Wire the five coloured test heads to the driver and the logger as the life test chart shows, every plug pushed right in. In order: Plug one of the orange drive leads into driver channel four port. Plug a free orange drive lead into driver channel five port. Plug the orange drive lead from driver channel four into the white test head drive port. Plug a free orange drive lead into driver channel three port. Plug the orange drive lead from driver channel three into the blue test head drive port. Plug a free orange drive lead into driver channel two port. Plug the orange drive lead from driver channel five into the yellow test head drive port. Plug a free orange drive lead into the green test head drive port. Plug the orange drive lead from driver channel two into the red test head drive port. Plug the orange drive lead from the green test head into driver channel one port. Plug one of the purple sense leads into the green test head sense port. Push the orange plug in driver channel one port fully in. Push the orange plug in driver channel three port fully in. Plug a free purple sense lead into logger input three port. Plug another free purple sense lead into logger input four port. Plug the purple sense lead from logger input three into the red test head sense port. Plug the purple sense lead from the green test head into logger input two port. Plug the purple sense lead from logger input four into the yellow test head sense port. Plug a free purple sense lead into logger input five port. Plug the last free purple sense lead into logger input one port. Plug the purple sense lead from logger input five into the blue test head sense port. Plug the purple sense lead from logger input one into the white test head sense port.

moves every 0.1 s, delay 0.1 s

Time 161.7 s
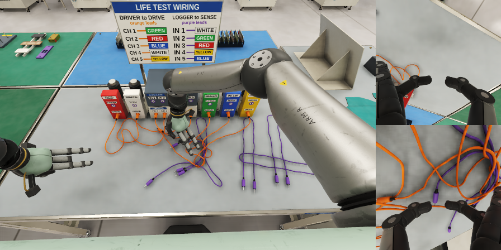C553 R484663355494597477576489436023t500479629i523604628m500520631r477602629e538555327 L391635308502597523408511462024t500522629i523400631m500480630r477397629e352556230 E498553

Ri500499501
hold
R501504499500501500500
R500510498500504500500
R499514498500504500500
R500516498501503501500
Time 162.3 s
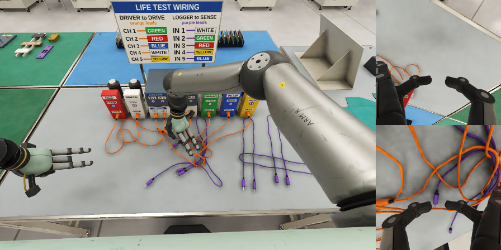C553 R484666355494597477574489434023t500479629i523603629m500520631r477602629e538557327 L391635308502597523408511462024t500522629i523400631m500480630r477397629e352556231 E498553

R501515499
R501512499
R501506499500500500500
R501502499
hold
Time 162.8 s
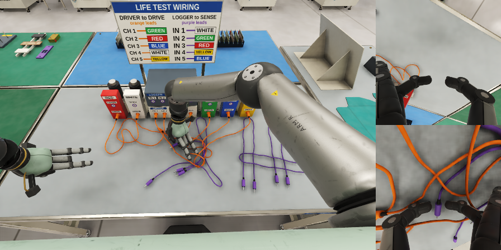C553 R484673355493597478572490432023t500479629i523603629m500520631r477602629e537562326 L391635308502597523408511462024t500522629i523400631m500480630r477397629e352556230 E498553

hold
Rt500503501m500496500
Rt500504501m500495500
Rm500495500
Rt500503500m500495500
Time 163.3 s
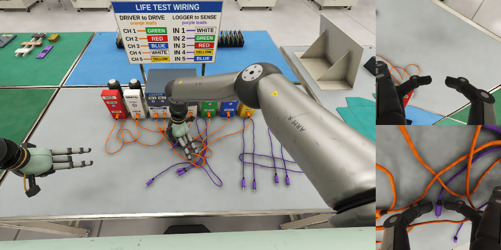C553 R484673355493597478572490432017t500482629i523603629m500516631r477602629e537562326 L391635308502597523408511462024t500522629i523400631m500480630r477397629e352556231 E498553

Rt500503500m500495500
Rt500503500m500495500
Rt500503500m500495500
Rt500499500m500499499
Rt500502499i500499501m500494497r500500501
